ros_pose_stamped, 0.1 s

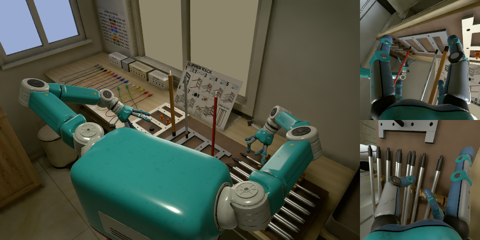R 530 -188 102, -34 35 -88, 50 -72 -48, 28, tips 0 -21 123, 90 0 114, 0 21 123, -96 0 109. L 377 321 191, 23 -72 -66, 9 69 -72, 126, tips 0 73 123, 73 0 123, 0 -73 123, -73 0 123. Base. Camera -363 -321 946, 69 40 -61, 48 -88 -3
right_pose: {position: {x: 0.5295, y: -0.1879, z: 0.1020}, orientation: {x: -0.922, y: -0.297, z: 0.110, w: 0.223}}
right_gripper: {position: 0.0279}
right_thumb: {thumb_x: 0.0000, thumb_y: -0.0207, thumb_z: 0.1233}
right_index: {index_x: 0.0897, index_y: 0.0000, index_z: 0.1140}
right_middle: {middle_x: 0.0000, middle_y: 0.0206, middle_z: 0.1232}
right_ring: {ring_x: -0.0960, ring_y: 0.0000, ring_z: 0.1085}
left_pose: {position: {x: 0.3775, y: 0.3212, z: 0.1914}, orientation: {x: -0.005, y: 0.910, z: -0.395, w: 0.123}}
left_gripper: {position: 0.1261}
left_thumb: {thumb_x: 0.0000, thumb_y: 0.0727, thumb_z: 0.1234}
left_index: {index_x: 0.0730, index_y: 0.0000, index_z: 0.1230}
left_middle: {middle_x: 0.0000, middle_y: -0.0728, middle_z: 0.1233}
left_ring: {ring_x: -0.0730, ring_y: 0.0000, ring_z: 0.1231}
base: {forward: 0.0000, left: 0.0000, turn_left: 0.000}

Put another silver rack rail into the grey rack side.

right_pose: {position: {x: 0.5276, y: -0.2205, z: 0.0898}, orientation: {x: -0.895, y: -0.415, z: 0.072, w: 0.144}}
right_thumb: {thumb_x: 0.0000, thumb_y: -0.0208, thumb_z: 0.1233}
right_index: {index_x: 0.0940, index_y: 0.0000, index_z: 0.1103}
right_middle: {middle_x: 0.0000, middle_y: 0.0207, middle_z: 0.1232}
right_ring: {ring_x: -0.0960, ring_y: 0.0000, ring_z: 0.1084}
left_pose: {position: {x: 0.3775, y: 0.3212, z: 0.1915}, orientation: {x: -0.005, y: 0.910, z: -0.395, w: 0.124}}
left_thumb: {thumb_x: 0.0000, thumb_y: 0.0726, thumb_z: 0.1235}
left_index: {index_x: 0.0724, index_y: 0.0000, index_z: 0.1228}
left_middle: {middle_x: 0.0000, middle_y: -0.0732, middle_z: 0.1231}
left_ring: {ring_x: -0.0723, ring_y: 0.0000, ring_z: 0.1228}
